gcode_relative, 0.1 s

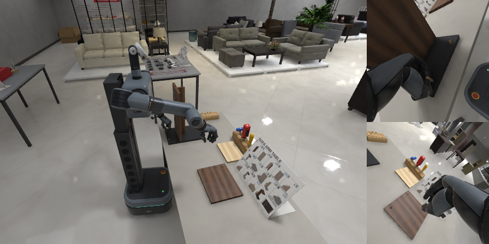R 470 -410 1100, 2 -1 -100, 90 43 1, 12, tips 17 32 124, 25 61 125, 6 61 125, -14 62 121. L 218 190 754, -1 0 -100, -90 44 1, 0, tips 17 -36 107, 25 -55 108, 6 -45 66, -13 -41 58. Base. Camera 271 -1254 1799, 6 83 -56, 100 -8 -1

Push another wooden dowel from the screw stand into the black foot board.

T2 G91 G1 X-0.1 Y0.0 Z-1.0
